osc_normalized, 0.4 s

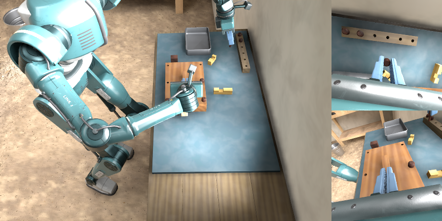R 453 25 891, -30 82 -48, 94 34 0, 3. L 564 290 911, 24 5 -97, 24 -97 1, 15. Base. Camera 714 -782 1756, -25 58 -77, 94 34 -5

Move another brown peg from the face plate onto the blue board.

[0.000, 0.000, 0.000, 0.000, 0.000, 0.000, 0.88, 0.227, 0.320, -0.143, 0.001, -0.003, 0.126, 0.87, 0.000, 0.000, 0.000]
